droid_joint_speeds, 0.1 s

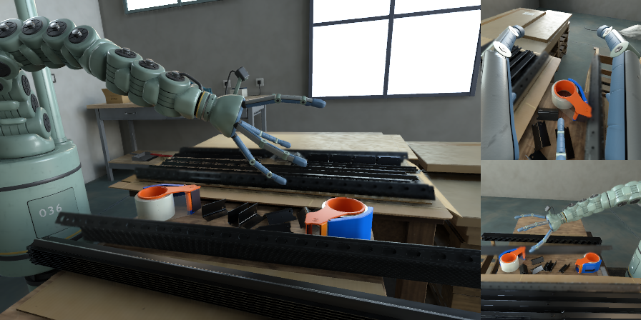R joints 35 16 -36 13 -39 -9 -146, 795 248 219, 79 49 -38, 9 -69 -72, 182, tips 0 -100 191, 95 -31 192, 59 81 191, -59 81 191, -95 -31 192. Torso joints 21. Camera 1040 -326 352, -55 79 -27, 83 56 -5

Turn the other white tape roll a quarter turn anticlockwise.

done
